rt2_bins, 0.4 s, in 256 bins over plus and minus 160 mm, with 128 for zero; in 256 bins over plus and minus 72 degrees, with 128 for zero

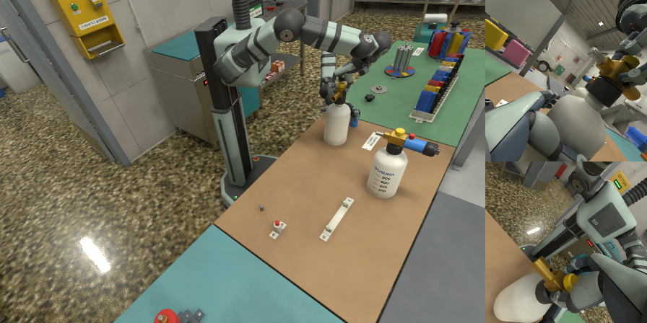R 481 -140 234, 0 -1 -100, -95 31 0, 20, tips 12 23 104, 20 55 105, 6 56 105, -8 36 47. L 483 -134 127, -11 -99 0, -99 11 2, 81, tips 13 26 94, 18 -105 94, 3 -105 95, -10 -106 92. Base. Camera 561 -1065 760, -38 62 -68, 91 39 -15

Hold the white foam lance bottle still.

0 128 128 127 128 128 125 237 128 128 128 128 128 128 128 128 128 128 128 128 128 126 128 128 128 128 0 128 124 130 128 136 134 128 135 133 128 133 132 128 128 128
